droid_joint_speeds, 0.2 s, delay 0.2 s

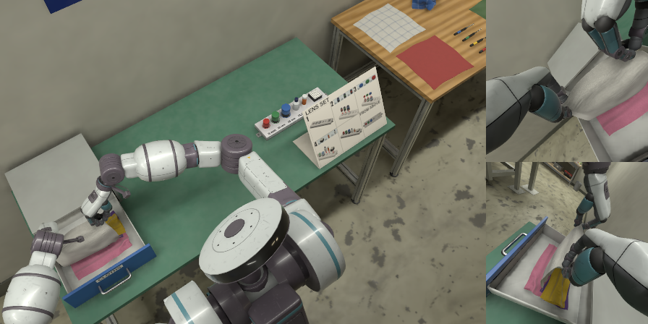R joints 100 8 -76 83 86 -65 -18, 677 276 220, 0 0 -100, 2 100 0, 0, tips 24 55 150, 30 74 153, 7 56 152. L joints 107 80 -86 116 57 -64 33, 671 470 231, 0 25 -97, -99 10 2, 0, tips 18 -49 154, 32 -62 155, 6 -62 155. Torso joints 474. Base. Camera -260 201 1742, 46 -27 -85, -57 -82 -5

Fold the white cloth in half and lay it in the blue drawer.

[-0.07, 0.03, -0.05, 0.13, -0.10, 0.05, 0.10, 1.00, 0.000, 0.000, 0.000, 0.000, 0.000, 0.000, 0.000, 0.000, 0.000, -0.09, 0.08, -0.03, 0.11, -0.10, 0.07, 0.09, 1.00, 0.000, 0.000, 0.000, 0.000, 0.000, 0.000, 0.000, 0.000, 0.000, 0.000, 0.000, 0.000, 0.00]
